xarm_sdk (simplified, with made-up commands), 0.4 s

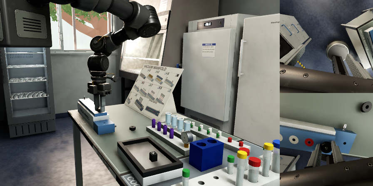R 382 -213 92, 0 0 -100, -37 -93 0, 26. L 503 384 452, 0 0 -100, 0 -100 0, 110. Base. Camera -502 -669 362, 94 28 -20, 29 -96 0
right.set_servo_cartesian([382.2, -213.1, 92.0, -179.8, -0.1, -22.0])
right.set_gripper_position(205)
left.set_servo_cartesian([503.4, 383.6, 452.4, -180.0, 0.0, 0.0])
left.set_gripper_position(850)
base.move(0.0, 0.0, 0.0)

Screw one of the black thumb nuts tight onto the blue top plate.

right.set_servo_cartesian([380.6, -211.7, 91.7, -179.8, -0.1, -79.3])
right.set_gripper_position(122)
left.set_servo_cartesian([502.9, 384.1, 452.2, -180.0, 0.0, 0.0])
